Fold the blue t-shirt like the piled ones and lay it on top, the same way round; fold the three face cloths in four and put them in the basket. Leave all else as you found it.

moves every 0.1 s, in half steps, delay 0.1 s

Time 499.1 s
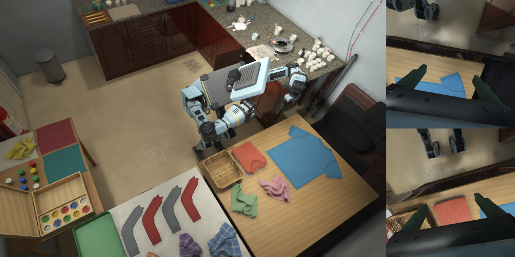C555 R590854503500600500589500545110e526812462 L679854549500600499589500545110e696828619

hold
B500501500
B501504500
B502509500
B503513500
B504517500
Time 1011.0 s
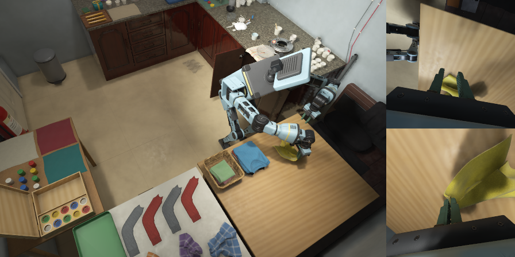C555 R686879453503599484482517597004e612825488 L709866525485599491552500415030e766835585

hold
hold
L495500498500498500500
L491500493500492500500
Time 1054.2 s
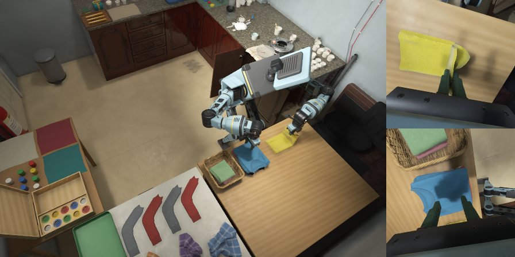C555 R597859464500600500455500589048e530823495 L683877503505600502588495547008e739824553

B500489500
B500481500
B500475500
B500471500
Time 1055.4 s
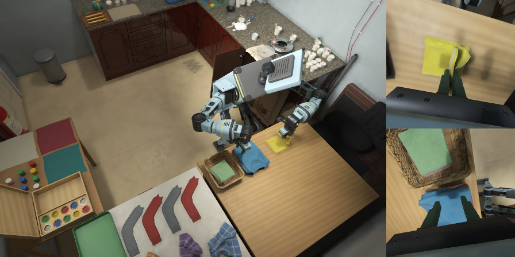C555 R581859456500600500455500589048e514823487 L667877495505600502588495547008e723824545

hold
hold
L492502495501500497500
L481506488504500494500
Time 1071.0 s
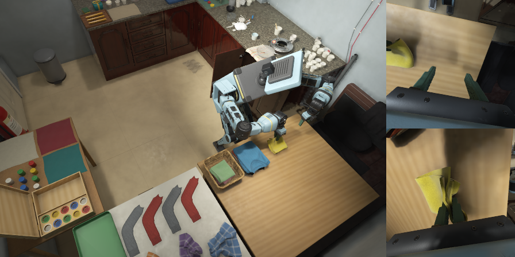C555 R659887495513597477454526585010e583826475 L706864518500600500590500544070e750824580

hold
hold
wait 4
R502492499
R503484497
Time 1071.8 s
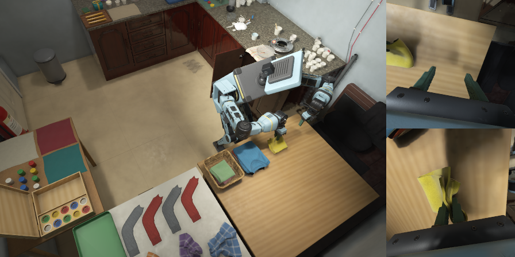C555 R659887495513597478454526585010e583825475 L706864518500600500590500544070e750824580

R502476493501500502500
R504472492
R503464490
R503460490500500500500e498474505
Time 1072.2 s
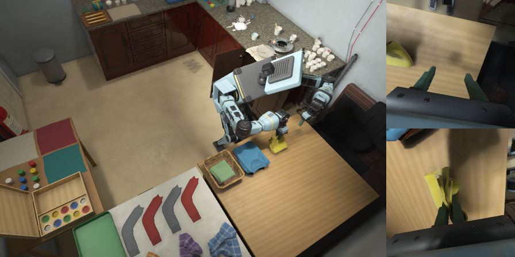C555 R660881494512597478453525585010e583823475 L706864518500600500590500544070e750824580

R504456488503502501500e498472505
R504450488
R502446487503500501500
R501444485503500501500
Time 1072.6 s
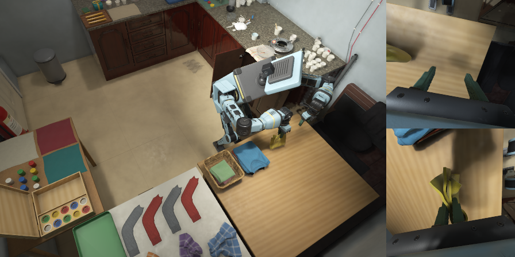C555 R661871491511597479454524586010e583818476 L707864518500600500590500544070e750825580

R493440481
R484436478501500502500
R471436474e469468503
R462438471e460470502
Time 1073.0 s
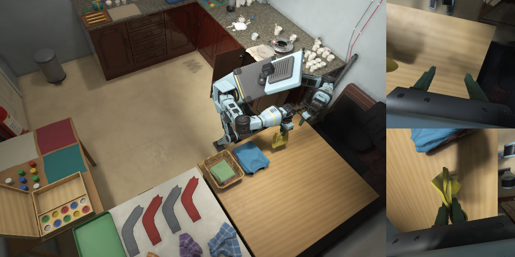C555 R658858487510598481454522586010e580813477 L707864518500600500590500544070e750825580

R454448468e455480499
R452458467503500501500e452488498
R451470465e452492498
R451482465
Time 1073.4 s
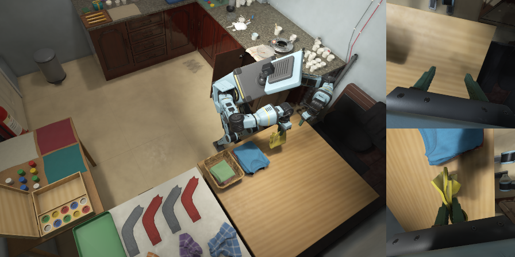C555 R649847480510598482454521586010e570808477 L706864518500600500590500544070e750824580

R449488465
R448490463
R445490460
R441490460
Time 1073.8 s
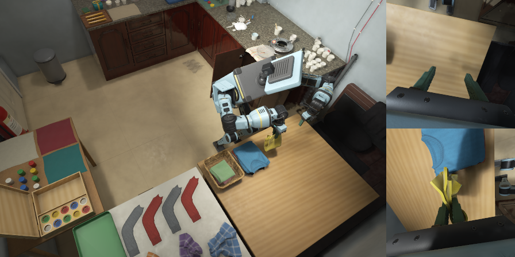C555 R638844472510598482454521586010e559809476 L706864518500600500590500544070e750824580

R439492461e443504506
R438492459
R436492459
R436494459
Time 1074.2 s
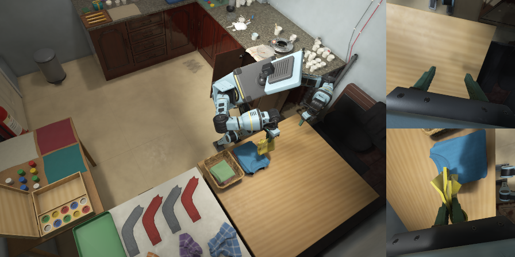C555 R624842463510598482454521586010e547811476 L706864518500600500590500544070e750825580

R436496458
R437496457e452506513
R438498459
R439498461
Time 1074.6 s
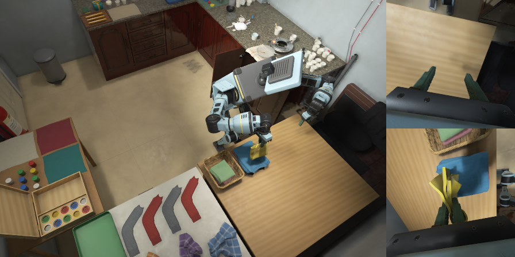C555 R610841453510598482454521586010e536813478 L706864518500600500590500544070e750824580

R439498461
R441500460
R441502460
R441502462
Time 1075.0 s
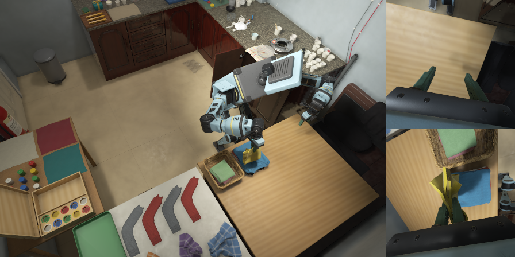C555 R597841445509598482454520586010e527816481 L706864518500600500590500544070e750824580

R441502462e469504515
R441502460
R441502460
R443504459
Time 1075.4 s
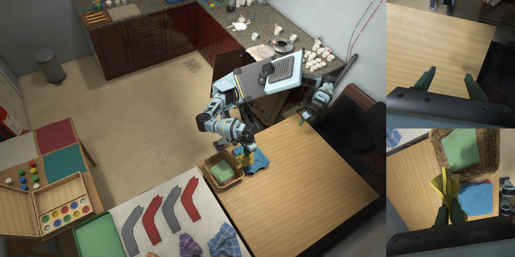C555 R584842436509598482454520586010e521818484 L706864518500600500590500544070e750824580

R444504463
R446506464
R450506467
R456506472
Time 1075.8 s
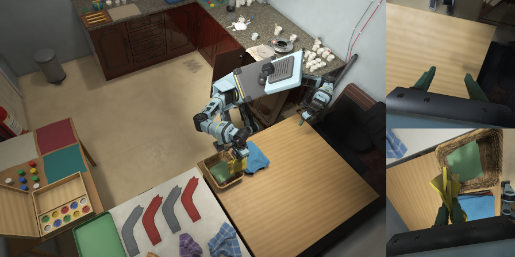C555 R572843428509598482454520586010e517820486 L706864518500600500590500544070e750824580

R463504473
R466504476
R472504481
R475504484499500498500
